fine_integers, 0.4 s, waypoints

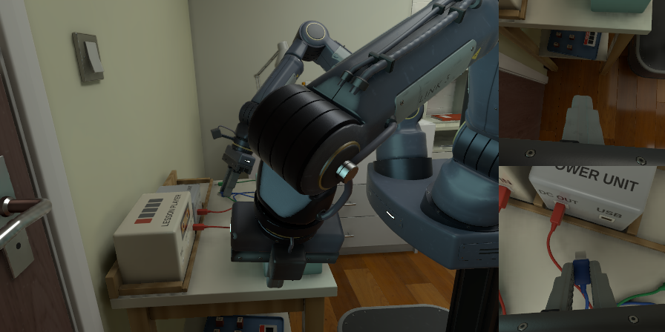R 585 -80 825, 41 15 -90, 39 -92 2, 17. L 489 426 914, 9 -43 -90, -100 -1 -9, 0. Base. Camera 513 771 1176, 0 -95 -31, -100 1 -5
58523,-7966,82525,-29349,-6003,-6827,1691,48924,42561,91350,20009,-20122,5492,0,0,0,0

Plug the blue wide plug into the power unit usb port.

61925,-8849,81582,-30238,-249,-8375,0,48917,42578,91339,19999,-20115,5505,0,9,-4,-1
